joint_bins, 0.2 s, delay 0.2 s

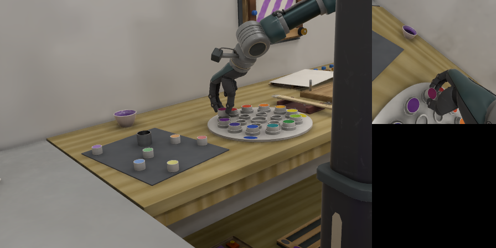R joints 47 41 -90 92 14 -46 74, 517 -101 44, 0 1 -100, 98 18 0, 23, tips 15 29 124, 24 68 125, 6 67 124, -10 42 56, -22 42 51. Torso joints 871. Base. Camera -470 439 372, 87 -37 -31, -41 -91 -7

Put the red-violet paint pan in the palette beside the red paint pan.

126 127 128 124 126 130 129 23 128 128 128 128 128 128 128 128 128 128 128 128 128 128 128 128 128 128 128
